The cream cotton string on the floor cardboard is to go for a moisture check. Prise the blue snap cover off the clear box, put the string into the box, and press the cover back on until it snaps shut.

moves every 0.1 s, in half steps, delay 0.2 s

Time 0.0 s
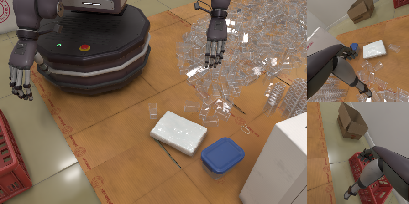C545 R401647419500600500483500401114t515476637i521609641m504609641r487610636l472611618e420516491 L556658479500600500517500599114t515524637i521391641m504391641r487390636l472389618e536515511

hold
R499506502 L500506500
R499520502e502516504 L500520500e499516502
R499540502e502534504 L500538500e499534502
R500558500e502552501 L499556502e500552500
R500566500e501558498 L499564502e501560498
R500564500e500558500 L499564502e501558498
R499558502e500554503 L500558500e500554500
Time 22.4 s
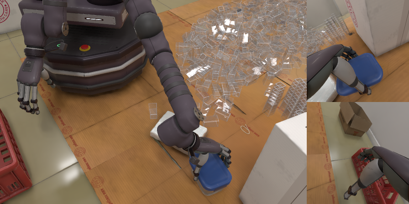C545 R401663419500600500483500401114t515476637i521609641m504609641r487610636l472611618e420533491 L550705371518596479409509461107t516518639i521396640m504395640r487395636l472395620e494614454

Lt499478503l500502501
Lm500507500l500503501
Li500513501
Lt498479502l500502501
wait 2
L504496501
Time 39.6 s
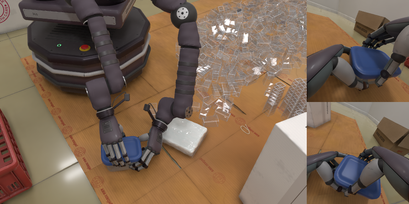C545 R472706394527596496517492402106t516481639i521601641m503602640r487602636l472603621e429597485 L477718395422557474473506596081t515505640i523408641m506409640r491465559l477466553e526616481

R500490500 L500508500
R500486500
R501482498 L503508500
R501478498 L503508500
R501474498
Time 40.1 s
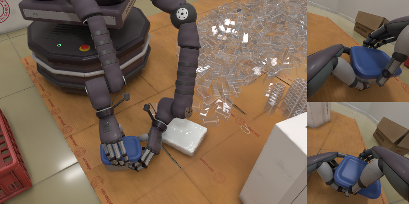C545 R472705394527596497517492402106t514481639i521601641m504602641r487602636l472603621e429595485 L476718395422556474473507596081t517505640i524409641m507409640r491463557l477465551e526617481

R500480500 Lt500451494i498526497m499525495
R500480500
R500478500
R500476500
R502476501t498544505r501491500
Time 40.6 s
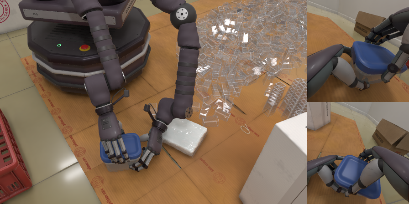C545 R472700394527596496517492402106t514481639i521601641m504602641r487602636l472603621e430590484 L477719394422556474472507596081t517505640i524409641m507409640r491463557l477465551e526617481

R500476500 Lt499452494
R500478500
hold
hold
R500498500
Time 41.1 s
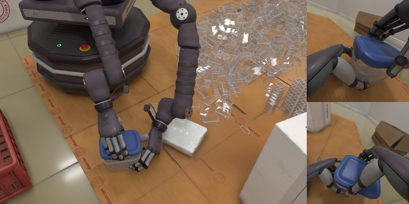C545 R472696394527596496517491402106t515481639i521601641m504602641r488602636l472603621e430585484 L477719394422556474472506596081t517505640i524409641m507409640r491463557l477465551e526617481

hold
Rt499543505
R498498499 Lt498463497i499519498m499519497
R484484499 L500502500t499487501i500507500m500506500
R468468497 L500498500t500501500i500499500m500499500
R441456498 L500496500t500503500i500497500m500497500
R421454501 Lt500504501i500495500m500495500
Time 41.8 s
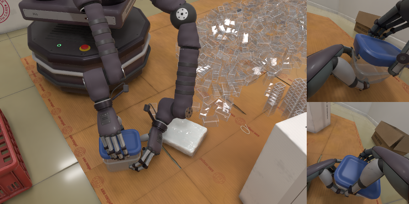C545 R471694393527596496517492402106t515481639i521601641m504602641r488602636l472603621e429581482 L477719394422557474472506596083t517506640i525408641m507409640r491463557l477465551e526617481

R403462506 Lt499515498i499484500m500483500r500502505l500502505
R397470511 L504498501i499487500m499486500r500504508
R394478511 L525492506t499508498m499492500r500503509l500502505
R397484511 L550484508500500497500r500501507l500501506
R404486511 L577472512501500491500t499501500r500501504l500501505
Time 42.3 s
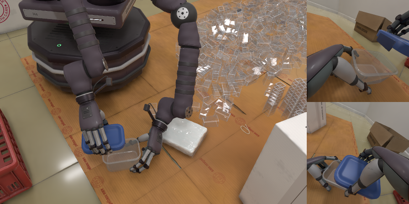C545 R454686394527596496517491402106t515481639i521601641m504602641r488602636l472603621e412563470 L477718394422557474473506596114t516522638i524392641m506392640r491467564l477467556e527616481

R413490510t498542505l500494502 L590460514503500482500r500501503l500501504
R424490508 L587452515502500472500
R434492507 L576446514502500465500
R447494507 L561446511503502461500
R455496505 L549448510505502462500
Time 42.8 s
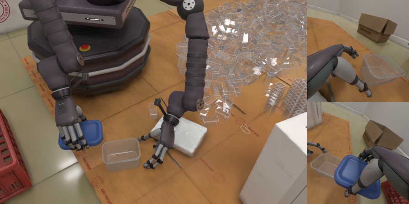C545 R435683396527596496517491402106t515480639i521601641m504601641r488601636l472602621e394555464 L494711397430567474473509596114t515523638i524392641m506392641r491468570l478468562e535603484

R472496502 L531464507503502471500
hold
R494500501 L506494502
hold
hold
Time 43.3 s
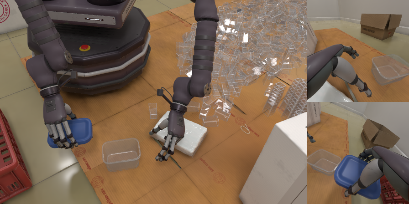C545 R429683396527596496517491402106t515480639i521601641m504601641r488601636l472602621e389554463 L501704399443579476476511596114t515523638i524392641m506392641r491468570l478468562e540594488

Rt498541506i499471500m501485499
Lm500501500
Li497500500m499518498
Lt500501500i494499500m498551482
Li493499500m500564456
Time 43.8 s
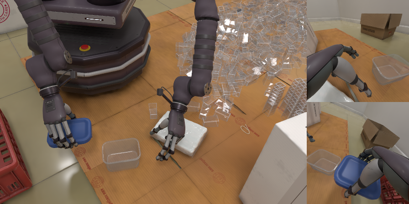C545 R429683397527596496517492402107t515479638i521600641m504601641r488601636l472602621e389554463 L501704399444579477476511596109t515523638i522392641m505406639r491468570l478468562e540594488

Li494499500m502545449
Li497500500m502519466
Lt500501500i499500500m501504487
Lm500502493
hold
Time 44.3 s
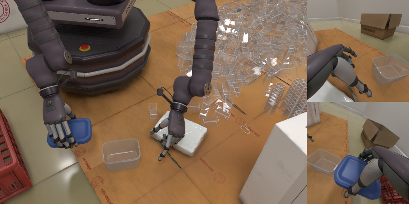C545 R429683397527596496517492402107t515478638i521600641m504601641r488601636l472602621e389554463 L501704399443579477476511596082t515524637i515391641m506464585r491468570l478468562e540594488

L512498504503492500500t500489502i500512500
Rt498542506m500487499r500492501l501496501 L534494511507480497500t500485502m500500499
L558490519512470496500t500485502i500512500
L573488522516462494500i500512500
L574488523519458494500i500512499
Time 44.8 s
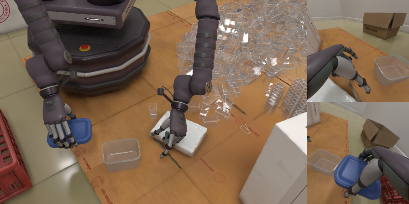C545 R429683397527596496517492402107t515479639i521600641m504601641r487601636l472602621e389554463 L506704400446580474468508594062t515511639i515403641m506465580r491468570l478468562e542594493

L575486526519458494500i500512493
L579484526519458494500t500496498i500512486
L588480525517456493500t500492495i500505492e488584614
L590482524517454493500t500490490i500504492e487558578
L590484524517454493500t500489485e490534552
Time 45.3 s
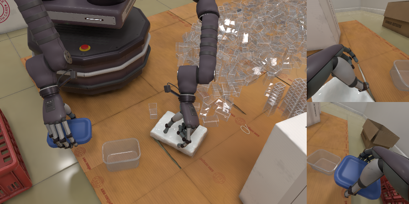C545 R429683397527596496517492402106t515479639i521600641m504601641r487601636l472602621e389554463 L521701404458586472442498582042t515502639i515423629m506465580r491468570l478468562e545609519

L586486524517454493500t500491496i500505497m500500499r500500499e495516531
L582486523519456494500t500488502i501512496m500500496r500499497l500499498e499506516
L582486523520456492500t500500497i500499500m501500500r500499500l500500501e500498503
Rm501486499r501492500l500495502 L580488522520456492500t500497496i501502499m500500499r501500500l500500499e502494497
L580490525519456491500t499505494i499493501m500500502r500500502l500501501e504490488
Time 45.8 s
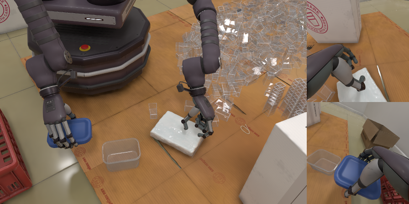C545 R429683397527596496517492402106t515479639i521600641m504601641r487601636l472602621e389554463 L540699409470591472419492559022t516486630i516432623m507465578r491467568l478468562e544613526

L580494525519456491500e504490483
L582496526517456493500t500503498r500500501l500500501e503488478
L581502527519456494500e502490472
L581508530519456494500e501492471
L580512532520456492500e499494467
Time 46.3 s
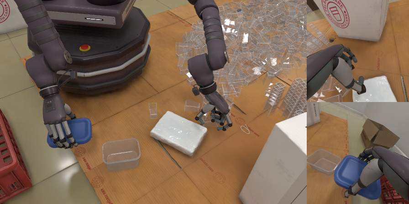C545 R429683397527596496517492402106t515479639i521600641m504600641r487601636l472602621e389554463 L557698415483596477405490530030t515491624i515425624m507465580r491468570l478468563e544612523

L581514535520456492500e498494464
L582518536520456492500e495498462
L582522536519458494500e492502455
L583524539519456494500e490504451
L583528539519458494500e486506446
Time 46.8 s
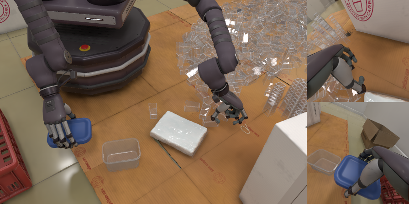C545 R429683397527596496517492402106t515479639i521600641m504600641r487601636l472602621e389554463 L576702423493599488400493495030t515490624i515425624m507465580r491468570l478468563e543612516

L584532537517458493500
L578538535516464491500
L567544533512472494500
L554546528508480496500
L542542524507488497500
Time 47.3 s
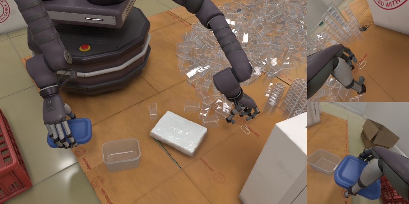C545 R429683397527596496517492402106t515479639i521600641m504600641r487601636l472602621e389554463 L591708430499600497404498471030t515490624i515425624m507465580r491468570l478468563e540614504

L529530515
L516518509
hold
hold
hold
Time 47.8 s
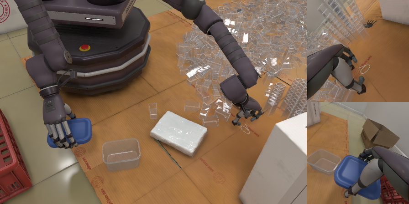C545 R429683397527596496517492402106t515479639i521600641m504600641r487601636l472602621e389554463 L597714433500600500406500466030t515490624i515425624m507465580r491468570l478468563e537616499

hold
L507520505t500498500i501502500
L511540508t500492499i501509498m500500498r500500498l500500498
L515556510t500498499i501502499m499500500r500500499l500500499
L513558509t500492498i501509496m500500498r500500498l500500498
L508552506t500501499i500499500m500500501r500500501l500500501
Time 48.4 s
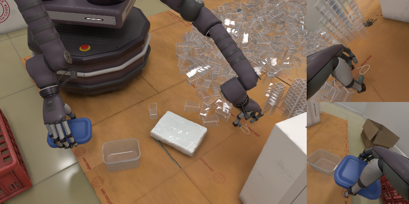C545 R429683397527596496517492402106t515479639i521600641m504600641r487601636l472602621e389554463 L598719434500600500406500466022t515485623i516431623m506465579r491468569l478468561e534618496

L505542503t500501499
L500528503
hold
Li499499500
hold
